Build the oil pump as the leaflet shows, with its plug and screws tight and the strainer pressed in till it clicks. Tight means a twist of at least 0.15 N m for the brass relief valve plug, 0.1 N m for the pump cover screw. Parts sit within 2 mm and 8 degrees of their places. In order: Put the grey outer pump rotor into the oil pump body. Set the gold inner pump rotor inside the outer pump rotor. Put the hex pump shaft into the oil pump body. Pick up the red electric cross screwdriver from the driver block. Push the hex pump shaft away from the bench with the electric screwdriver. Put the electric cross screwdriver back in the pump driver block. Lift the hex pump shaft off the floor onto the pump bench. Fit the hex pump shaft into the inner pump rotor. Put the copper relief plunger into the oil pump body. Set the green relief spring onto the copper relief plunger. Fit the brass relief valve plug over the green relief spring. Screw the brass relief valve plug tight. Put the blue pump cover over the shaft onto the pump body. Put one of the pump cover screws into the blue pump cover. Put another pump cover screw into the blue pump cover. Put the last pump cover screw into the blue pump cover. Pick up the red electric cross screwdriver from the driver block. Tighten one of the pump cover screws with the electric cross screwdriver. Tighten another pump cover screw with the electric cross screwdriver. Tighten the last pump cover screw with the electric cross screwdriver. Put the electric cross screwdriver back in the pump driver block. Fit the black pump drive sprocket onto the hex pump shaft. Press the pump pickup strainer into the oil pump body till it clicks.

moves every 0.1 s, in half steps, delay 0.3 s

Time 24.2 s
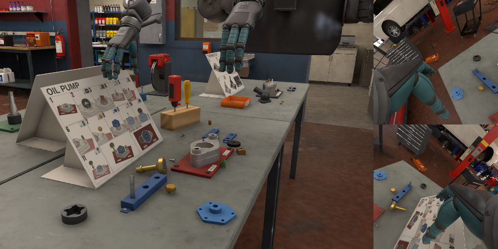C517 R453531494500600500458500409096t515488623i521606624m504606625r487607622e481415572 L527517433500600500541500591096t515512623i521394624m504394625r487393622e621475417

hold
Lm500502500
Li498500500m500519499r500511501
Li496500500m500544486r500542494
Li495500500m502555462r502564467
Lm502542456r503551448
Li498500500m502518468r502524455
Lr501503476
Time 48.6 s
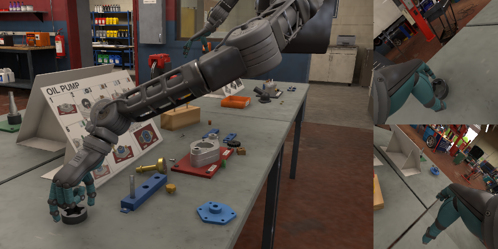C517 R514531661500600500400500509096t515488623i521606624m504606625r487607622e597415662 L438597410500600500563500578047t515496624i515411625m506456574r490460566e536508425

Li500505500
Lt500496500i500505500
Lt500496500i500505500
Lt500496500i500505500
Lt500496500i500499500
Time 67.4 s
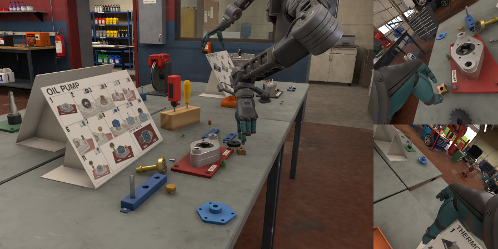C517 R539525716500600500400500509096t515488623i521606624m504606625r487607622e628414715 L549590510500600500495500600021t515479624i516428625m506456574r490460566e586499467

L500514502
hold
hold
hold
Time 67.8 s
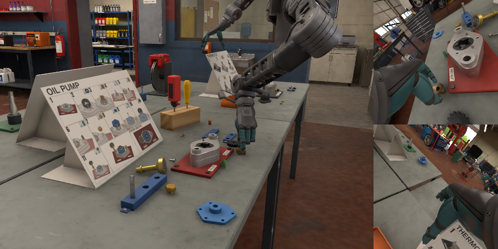C517 R539525716500600500400500509096t515488623i521606624m504606625r487607622e628414715 L549596508500600500498500600021t515479624i516428625m506456574r490460566e586501467

Lt500495500i500503500
hold
hold
Lt500496500i500503500
hold
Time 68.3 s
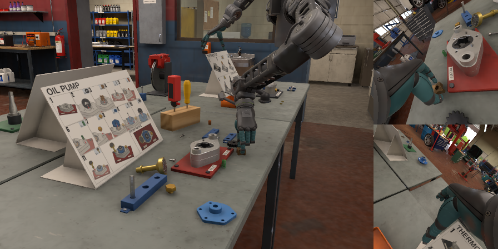C517 R538525716500600500400500509096t515488623i521606624m504606625r487607622e628414715 L549597509500600500498500600020t515478624i516429625m506456574r490460566e585501467

Lt500497500i500503500
Lt499497500i499503500
Lt499496500i499503500
Lt500496500i500503500
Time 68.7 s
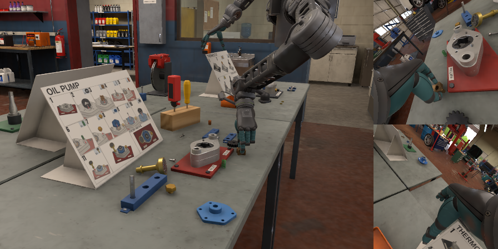C517 R538525716500600500400500509096t515488623i521606624m504606625r487607622e628414715 L549597509500600500498500600014t515473624i516432625m506456574r490460566e585501467

Lt500501500i500499500
Lt501496499i501505499
Lt501490497i501510497m500500497r500500497
Lt502486496i502514496
Lm500500497r500500497
Lt501487496m500500497r500500497
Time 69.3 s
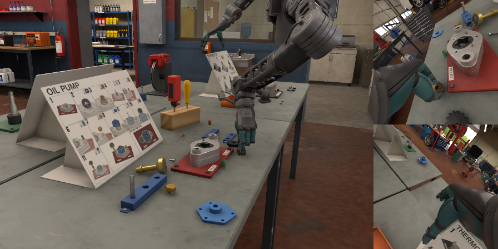C517 R539525716500600500400500509096t515488623i521606624m504606625r487607622e628414715 L549597509500600500498500600009t515470624i516435625m506456574r490460566e585501467

Lm500500497
Lm500500497r500500497
Lm500500497r500499497
hold
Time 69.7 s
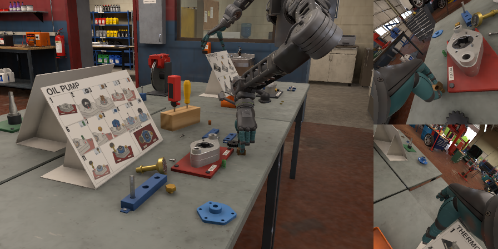C517 R539525716500600500400500509096t515488623i521606624m504606625r487607622e628414715 L549597509500600500498500600008t515469624i516436625m506456570r490460561e585501467

L500496500m500500497r500499498
L500476500
L498454498m500500497r500499498
L486434492
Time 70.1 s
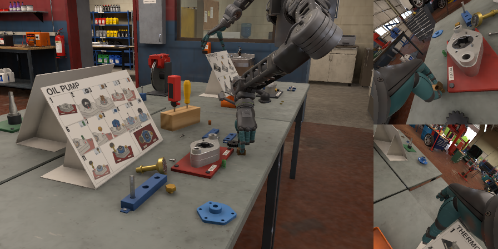C517 R539525716500600500400500509096t515488623i521606624m504606625r487607622e628414715 L549597509500600500498500600007t515469624i516436625m506456566r490459558e585501467

L470428486
L440440474500502500500
L414460462500504500500
L398474454500504500500
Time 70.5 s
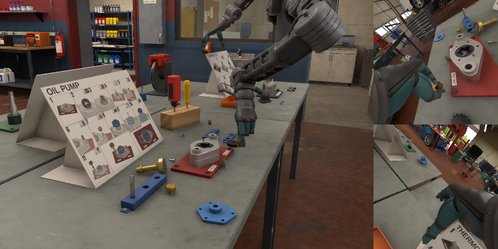C517 R539525716500600500400500509096t515488623i521606624m504606625r487607622e628414715 L547587508500600500498500600007t515469624i516436625m506456563r490458556e587497466

L396478454500504500500
L408484460500504500500
L424492466500504500500
L454506480
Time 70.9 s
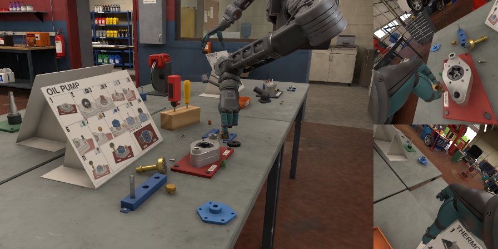C517 R539525716500600500400500509096t515488623i521606624m504606625r487607622e628414715 L530579500500600500500500600007t515469624i516436625m506456563r490458556e586492465

L478514490
L496518498
L500516498
L500510500
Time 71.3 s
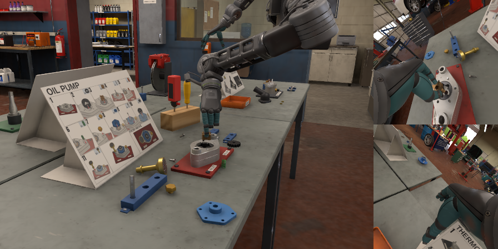C517 R538525716500600500400500509096t515488623i521606624m504606625r487607622e628414715 L517579494501600500502500600007t515469624i516436625m506456563r490458556e583495467

hold
hold
L500500500
hold
